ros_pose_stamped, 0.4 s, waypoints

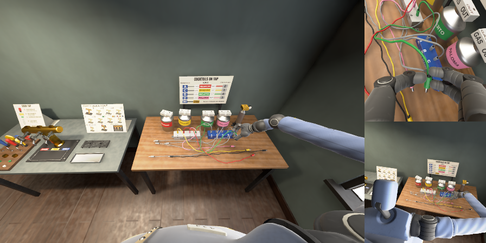R 778 -501 170, 48 31 -82, 84 -45 31, 4, tips 0 -8 158, 15 16 158, -15 21 160. Base. Camera 137 -17 970, 72 -5 -70, -8 -100 -1
pose: {position: {x: 0.7785, y: -0.5009, z: 0.1702}, orientation: {x: -0.798, y: -0.524, z: -0.299, w: 0.000}}
gripper: {position: 0.0042}
thumb: {thumb_x: 0.0000, thumb_y: -0.0082, thumb_z: 0.1583}
index: {index_x: 0.0152, index_y: 0.0159, index_z: 0.1585}
middle: {middle_x: -0.0152, middle_y: 0.0211, middle_z: 0.1598}
base: {forward: 0.0000, left: 0.0000, turn_left: 0.000}

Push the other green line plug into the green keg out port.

pose: {position: {x: 0.8376, y: -0.4702, z: 0.2113}, orientation: {x: -0.797, y: -0.432, z: -0.421, w: 0.028}}
gripper: {position: 0.0000}
thumb: {thumb_x: 0.0000, thumb_y: 0.0056, thumb_z: 0.1486}
index: {index_x: 0.0152, index_y: 0.0068, index_z: 0.1535}
middle: {middle_x: -0.0152, middle_y: 0.0072, middle_z: 0.1539}
base: {forward: 0.0001, left: 0.0000, turn_left: 0.000}
